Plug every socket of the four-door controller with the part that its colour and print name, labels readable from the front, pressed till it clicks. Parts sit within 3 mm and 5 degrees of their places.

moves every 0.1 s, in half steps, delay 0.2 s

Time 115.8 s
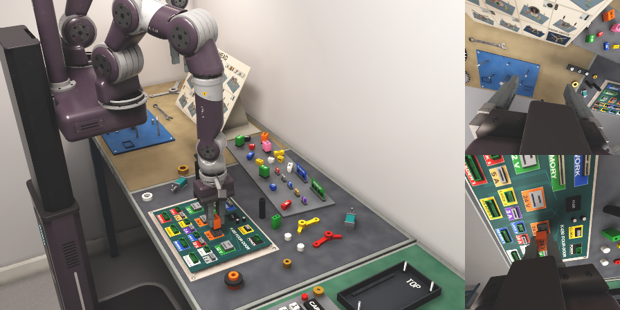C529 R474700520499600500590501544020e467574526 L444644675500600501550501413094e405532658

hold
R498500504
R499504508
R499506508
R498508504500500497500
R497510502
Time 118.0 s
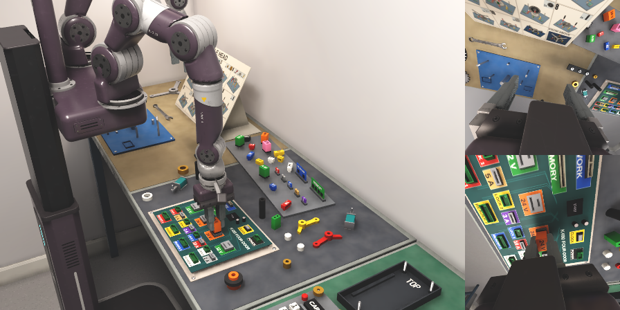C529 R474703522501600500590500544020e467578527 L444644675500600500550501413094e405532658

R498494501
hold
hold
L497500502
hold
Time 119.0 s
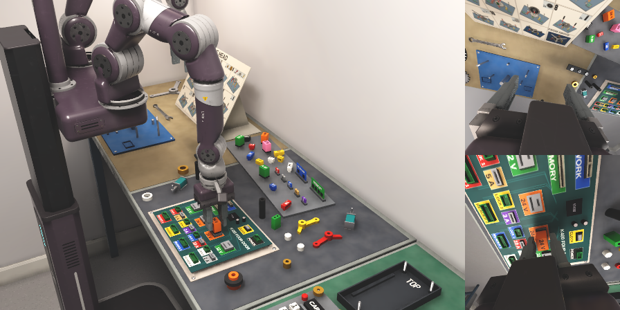C529 R475703522500600500590500544031e467577527 L444644675500600501550501413094e405532658

R497484500
R500470503
R504452515500498500500
R513444530500496500503
R527460560500494500500
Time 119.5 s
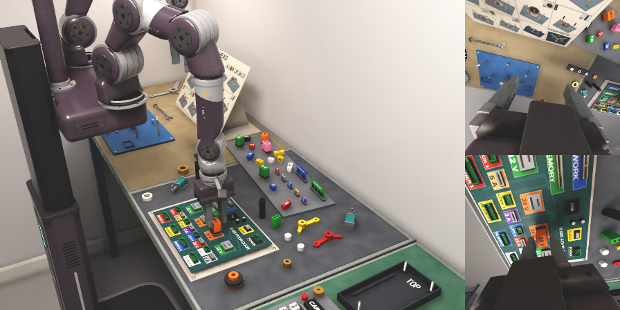C529 R475699522500600500590500544031e468575527 L444644675500600501550501413094e405532658

R542482589500492500500
R553494610500492500500
R558498621500492500500
R557502622500490500500
R557502622502490499500
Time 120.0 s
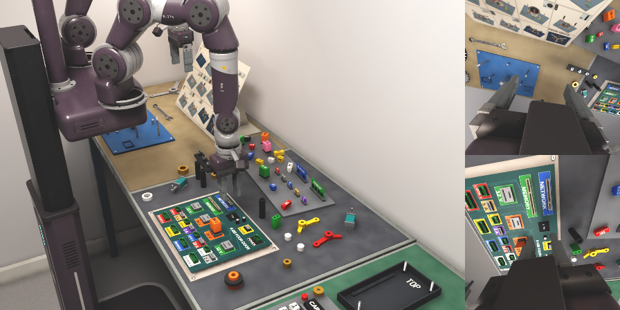C529 R486692543500600499587500550034e475566544 L444644675500600501550501413094e405532658

R556502625503490498500
R555502626503490500500
R555502621503490500500
R556500615502490499500
R544500592502492499500
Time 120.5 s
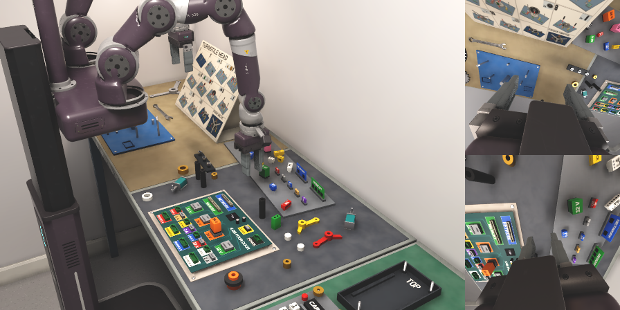C529 R505692579500600499581501558034e483569576 L444644675500600501550501413094e405532658

R528502561503494500500
R512504533
R503506510
hold
R499500498502500499500
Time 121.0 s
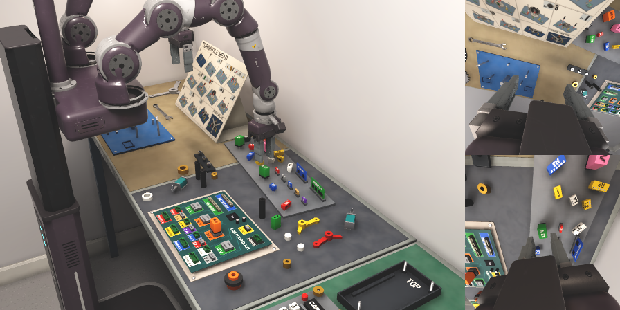C529 R512693594499600499579501562034e483573585 L444644675500600500550501413094e405531658

hold
hold
R496514501
R496532501500502500500
R497540500
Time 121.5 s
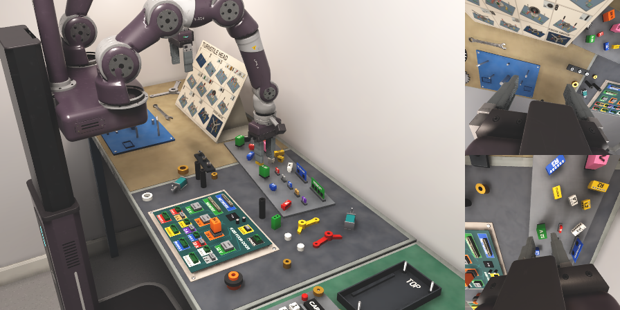C529 R512694594500600500579500562034e484575585 L444644675500600500550501413094e405532658

R499538498
R499532498
R497522500
R497512500
hold
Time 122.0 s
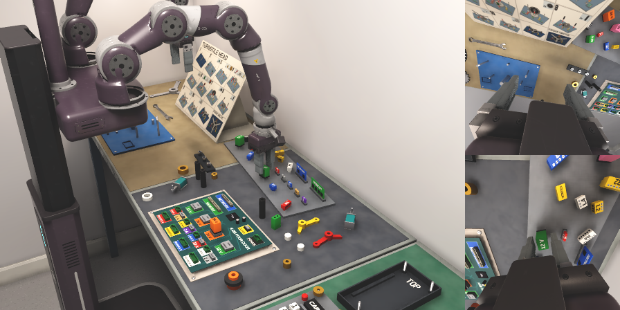C529 R512704594500600500579500561034e486582585 L444644675500600500550501413094e405532658

R497498500
R497496500499500498466
hold
hold
hold
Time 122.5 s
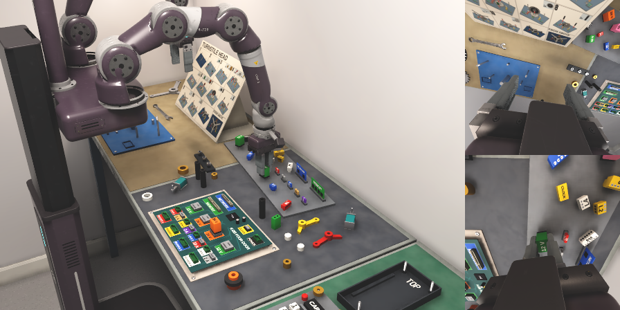C529 R512705594500600500579500561020e486584586 L444644675500600500550501413094e405531658

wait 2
R498484497500504500500
R496466491500512500500
R490444473500534500500
R481428452501560502500
R472434426501584502500
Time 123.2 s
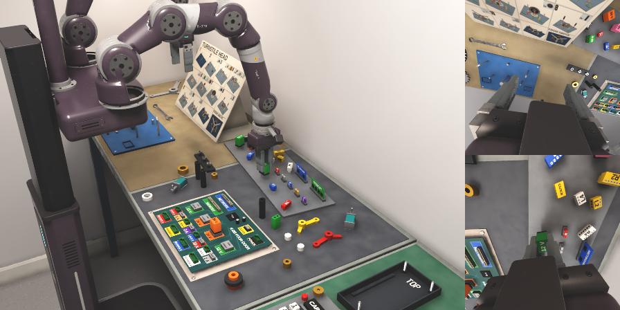C529 R511700592500600500583500555020e485581585 L444644675500600500550501413094e405532658

R466454408498600501500
R463478398498610501500
R463492398500610503500
R462498396500610503500
R461500394498610501500
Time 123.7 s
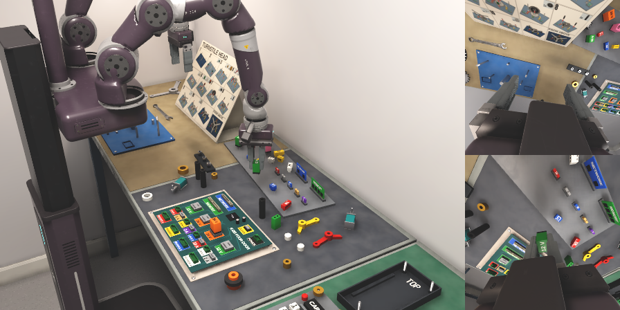C529 R504688570501600501596500473020e482566570 L444644675500600500550501413094e405532658

R459500396498610501500
R461498397498608501500
R461498397498610501500
R461498397498610501500
R461500397498610501500
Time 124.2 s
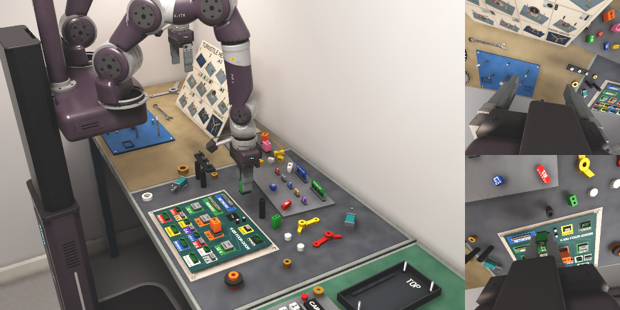C529 R494688542500600501528501404020e480564548 L444644675500600500550501413094e405532658

R461500397498610501500
R463506400500608500500
R464516409500602500500
R470538430497586500500
R477554452497562500500
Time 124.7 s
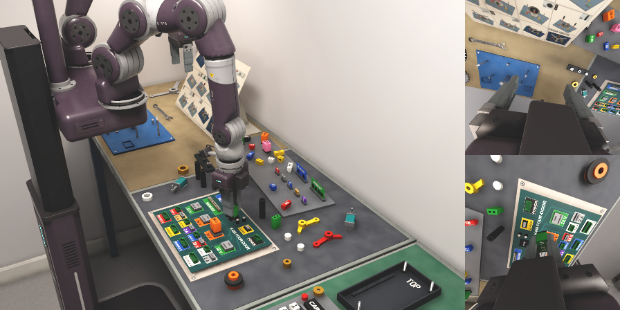C529 R484690513500600501427501432020e471566522 L444644675500600500550501413094e405532658

R488548474498532501500
R494532492498512501500
R497514500
hold
hold
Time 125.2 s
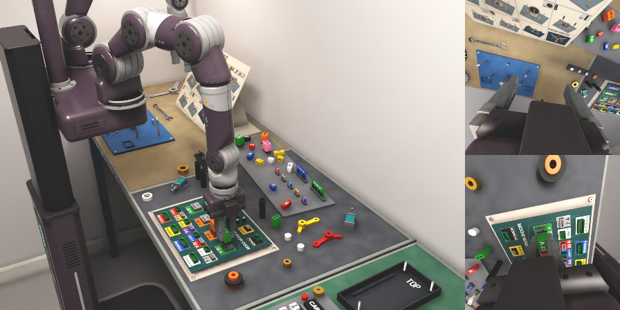C529 R481700506500600500410500456020e471575516 L444644675500600501550501413094e405532658

hold
R497500500
hold
hold
hold
hold
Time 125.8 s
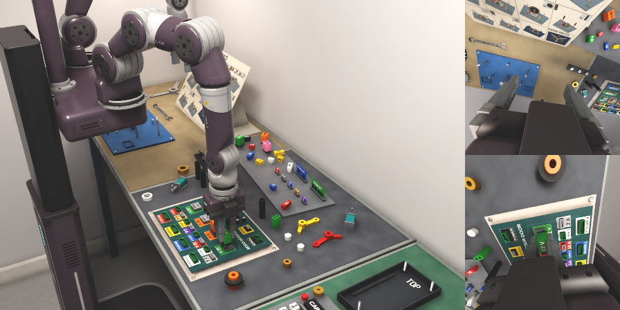C529 R481701506500600500410500456020e471576515 L444644675500600501550501413094e405532658

hold
hold
R497498502
hold
hold
R498496501
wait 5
R500500503
R501500504
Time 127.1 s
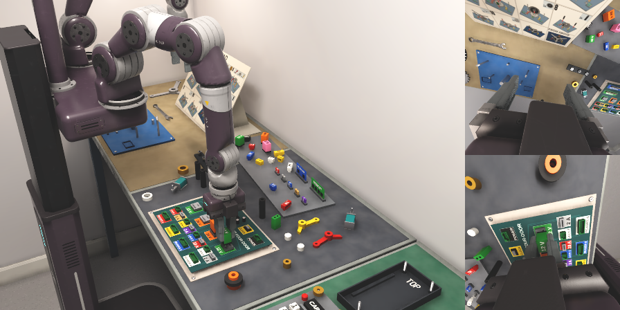C529 R481700507500600500410500456020e471575516 L444644675500600501550501413094e405532658

R501502504
R500504503
R498506501
R497508500
hold
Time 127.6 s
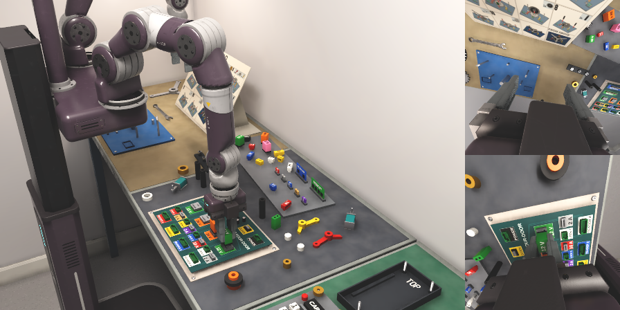C529 R482702507500600500410500456020e472576516 L444644675500600501550501413094e405532658

hold
hold
R496510501
R497518502
R497522502
R496524501
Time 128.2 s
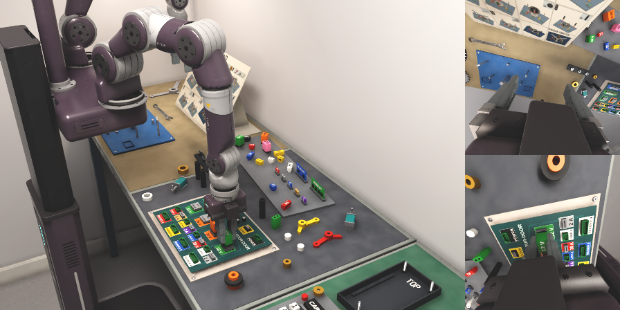C529 R482702507500600500410500456020e472578516 L444644675500600500550501413094e405532658

R496522501
hold
R496512501
R496504501
R497498502
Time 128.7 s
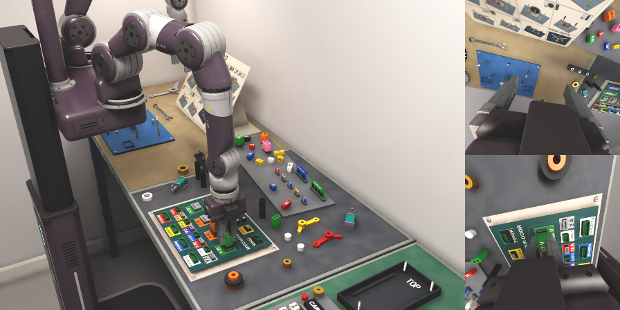C529 R482703507500600499410500456020e472579515 L444644675500600500550500413094e405532658

R497494502
hold
hold
R496496501502500499511
R496498501
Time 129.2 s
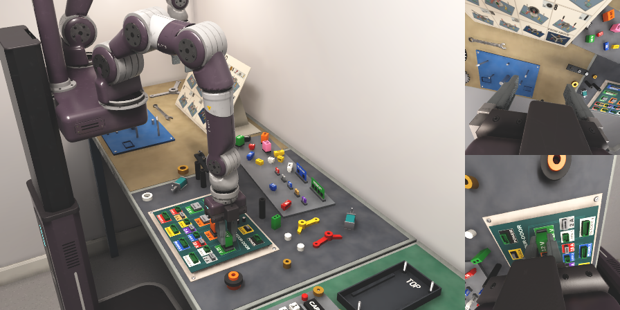C529 R482703507500600500410500456020e472578516 L444644675500600501550501413094e405532658

hold
R498498501500500500500
R500486500
R500468503
R499450516500494500500
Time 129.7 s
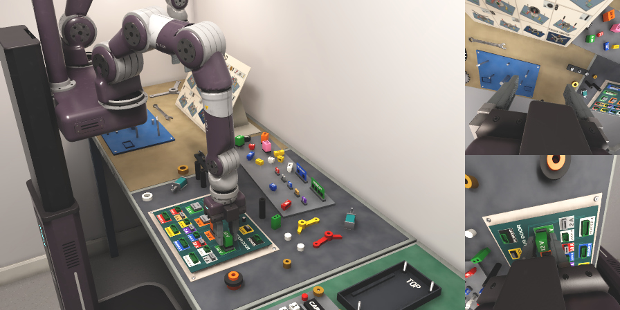C529 R482703507500600500410500456031e472577516 L444644675500600501550501413094e405532658

R499444536500484500503
R504458569500470500500
R508478601500458500500
R509492623500450500500
R511498634500446500500e545496604 Le498500501
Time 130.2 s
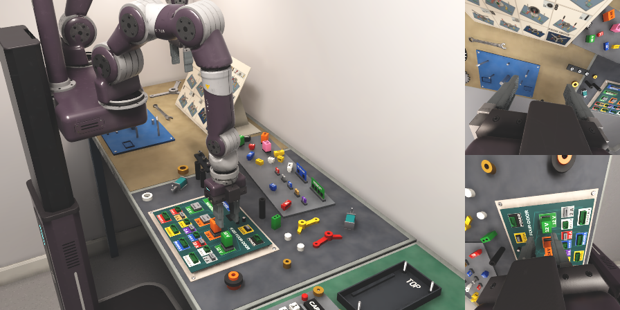C529 R483692518500600500418500442034e474567527 L444644675500600501550501413094e405532658

R510500640500446500500
R511498642500446500500
R508498641503446500500
R507498640503446500500
R509498638502446499500
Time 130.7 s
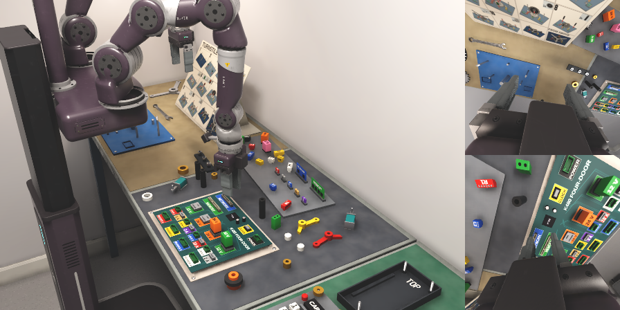C529 R486692554500600499455499410034e482566559 L444644675500600501550501413094e405532658

R509500638502446499500e477506617 Le503500500
R510502640502446499500e466510608 Le501498502
R510500640500446500500
R509500643500446500500
R511500644503446500500
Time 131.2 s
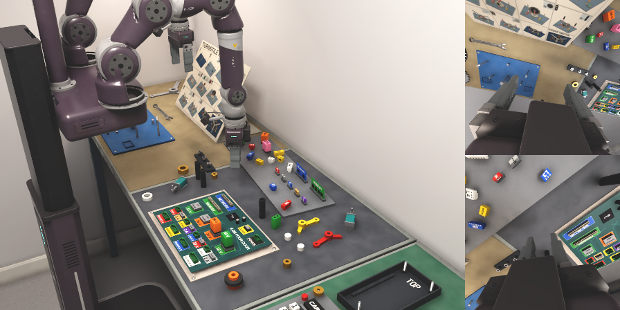C529 R490692592500600499504499400034e476567590 L444644675500600501550501413094e405531658

R509500643503446500500
R508500641503446500500
R509500636503446500500
R509500628503448500500
R505500601503458500500
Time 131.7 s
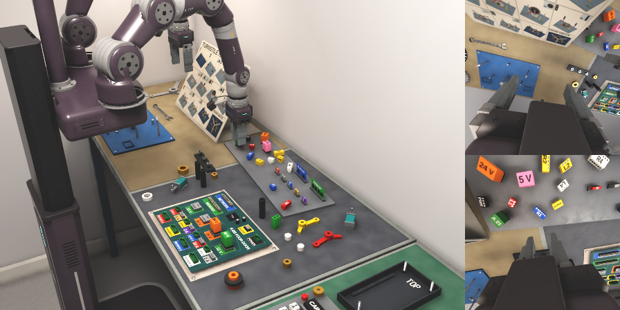C529 R493692626500600498547499412034e469573607 L444644675500600501550501413094e405531658

R504502569503468500500
R502506536504482499500
R500506513
R501502502
hold
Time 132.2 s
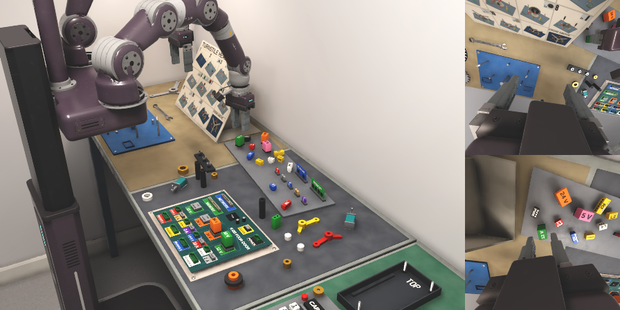C529 R495693649500600500574499433034e465582618 L444644676500600500550501413094e405531658

R499500498500500500500
hold
hold
hold
hold
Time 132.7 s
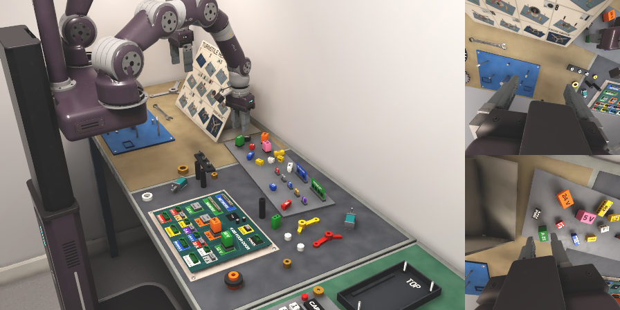C529 R495693650500600500574500433034e465582618 L444644675500600500550501413094e405531658

hold
hold
hold
R499498496
hold
R500498497
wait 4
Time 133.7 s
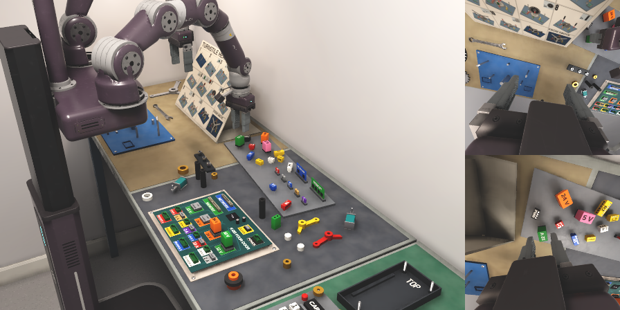C529 R495693649500600500574500433034e466582617 L444644675500600500550501413094e405531658

hold
R496506495
R492514493
R492520493500502500500
R494526495
R496530495
R498532497
R499528498
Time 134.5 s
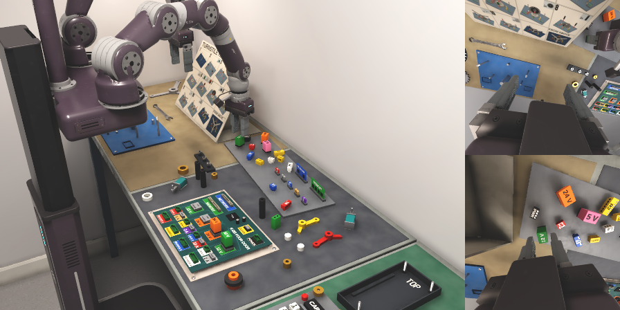C529 R494698648500600500573500432034e466585618 L444644675500600500550501413094e405531658

R498522497
hold
R499502498
hold
R499498498500500500466
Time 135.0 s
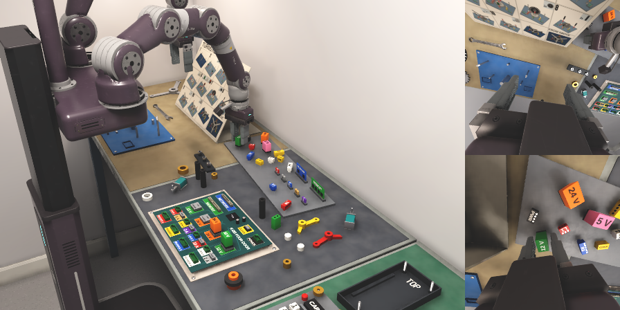C529 R494705648500600500573500432034e466591619 L444644675500600500550501413094e405531658

hold
hold
hold
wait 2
R496484495500502500500
R493466488500508500500
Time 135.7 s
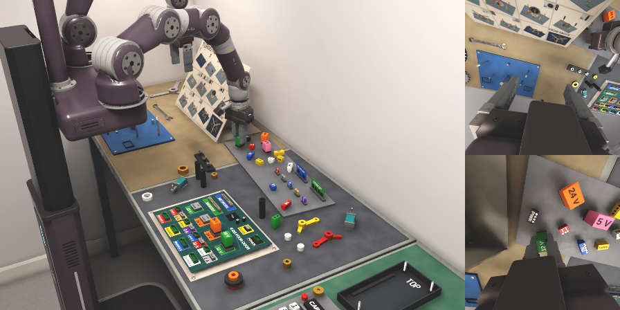C529 R494705648500600500573500432020e466591619 L444644675500600500550501413094e405531658

R486442465500524500500
R479426438500540500500
R468436407498554501500
R457456382498566501500
R454478372498572501500
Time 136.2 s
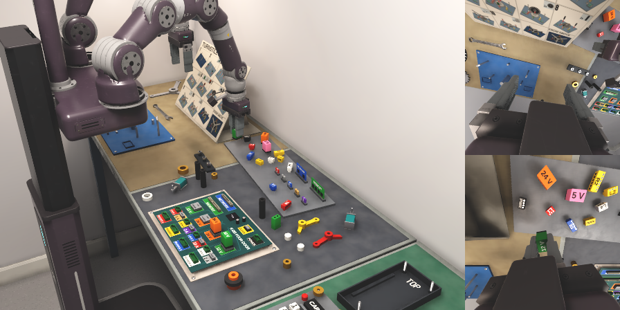C529 R489691636501600501552500414020e465573612 L444644675500600500550500413094e405531658

R455492369498572501500
R453498370498572501500
R453498370498572501500
R451498372498572501500
R449498368498572501500e528494421 Le500500500
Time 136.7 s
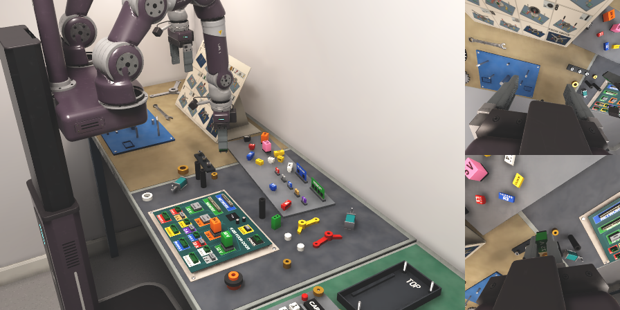C529 R478688605500600501494501400020e467563599 L444644675500600500550500413094e405531658

R448500367500572500500
R452502369497572500500
R454508375497572500500
R457516385497568500500
R463536410496554501500
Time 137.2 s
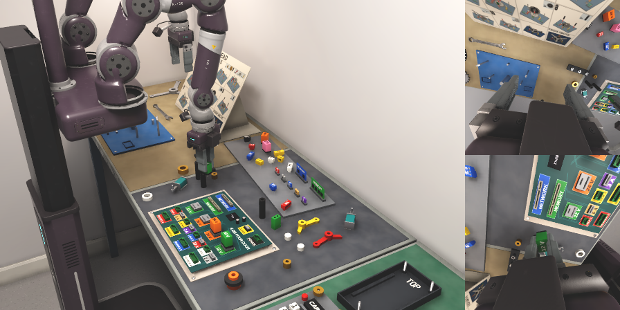C529 R466688570500600501433501426020e473562575 L444644675500600500550500413094e405532658

R472554439496540501500
R485550466497522500500
R494534489499508498500
R496516501
hold
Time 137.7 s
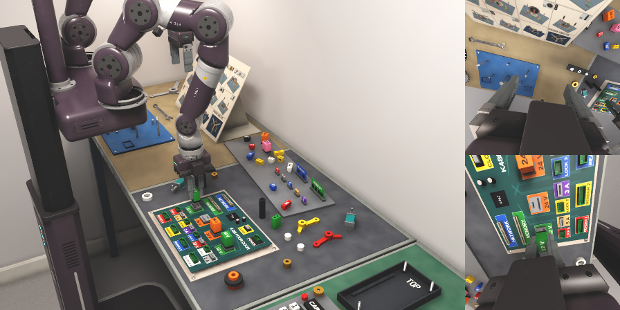C529 R459699552500600500410500456020e478575550 L444644675500600501550501413094e405532658

R497498500500500500500
hold
hold
hold
hold
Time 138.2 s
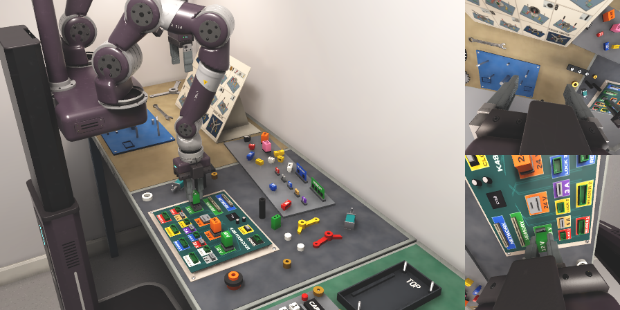C529 R459701552500600500410500456020e478577549 L444644675500600501550501413094e405532658

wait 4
R497498502
hold
hold
hold
R498500504
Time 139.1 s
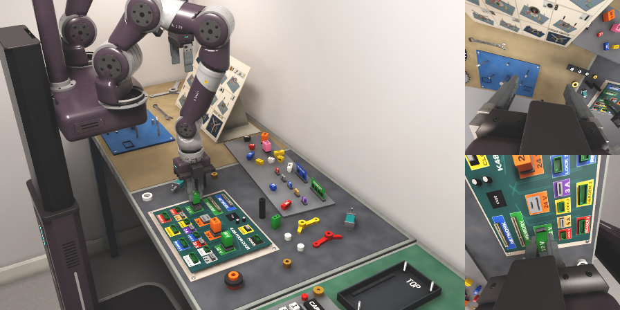C529 R459701553500600500410500456020e478577550 L444644675500600501550501413094e405532658

R500502507
R499504506
R498506501
R497508500
R497508500
R497506502
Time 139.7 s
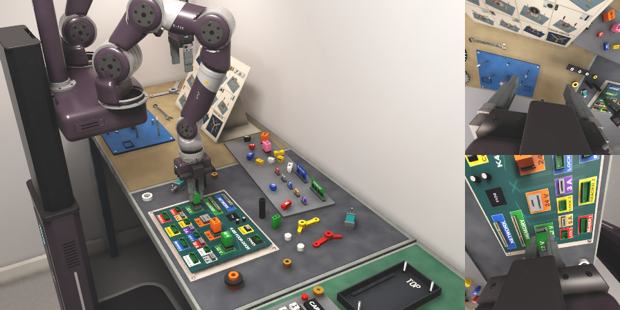C529 R459702554500600500410500456020e479579551 L444644675500600500550501413094e405532658

hold
R497504502
hold
hold
R497510502
R496516501
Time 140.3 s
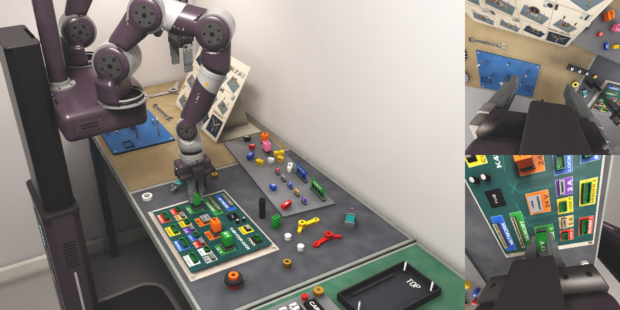C529 R459703554501600500410500456020e479579551 L444644675500600501550501413094e405532658

R496518501
R496520501
R496518501
hold
R496510501
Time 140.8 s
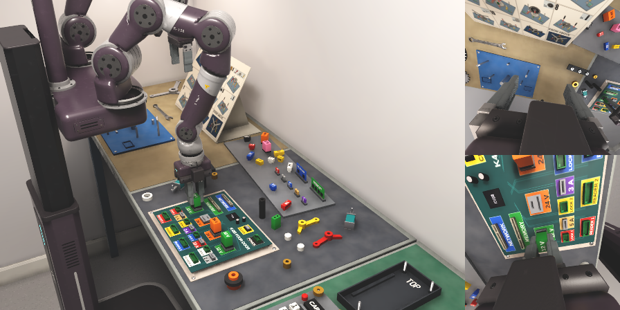C529 R459704554501600500410501456020e479581551 L444644675500600500550501413094e405532658

R496504501
R497500502
R497496502
R496494501
hold
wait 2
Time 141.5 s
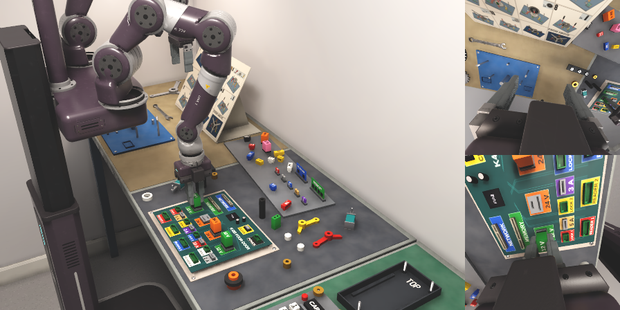C529 R459704554501600500410500456020e479581551 L444644675500600501550501413094e405532658

R497498502501500502511
R497500502
R498500501500500500500
R497496500
R497484500
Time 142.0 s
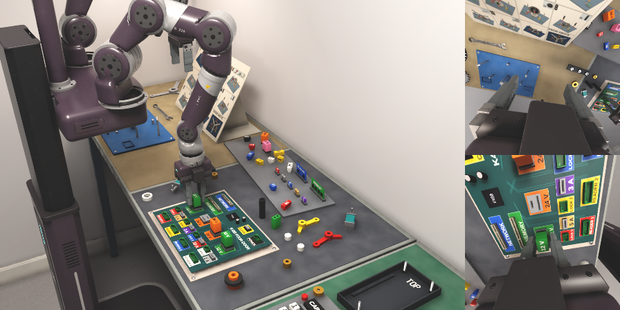C529 R459704554500600500410500456031e479581551 L444644675500600501550501413094e405531658

R500468503500498500500
R510446517500486500500
R523432540500470500503
R538446571500450500500
R554468595500434500500
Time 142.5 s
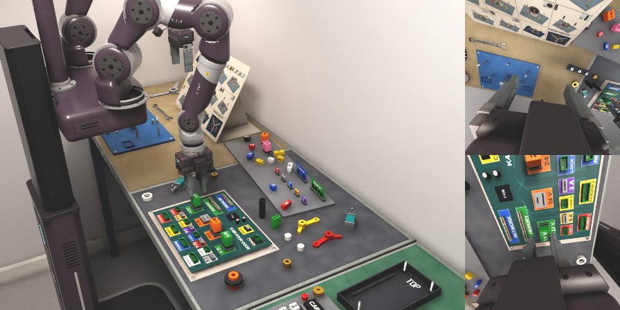C529 R461695556500600500414500450033e478573554 L444644675500600501550501413094e405532658

R563488610501426502500
R567496620503422500500
R567500620503422500500e496502588 Le498500501
R566500618503422500500e504508582 Le500502500
R569500618502422499500e502514573
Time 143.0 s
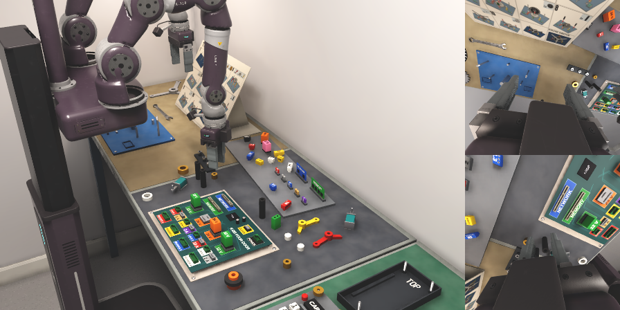C529 R479689587500600500468500405034e473563585 L444644675500600501550501413094e405532658

R568500621502422499500e499524566
R564502622503422500500e499532558
R567500622503422500500e501538554
R568500621502422499500
R567500622502422499500
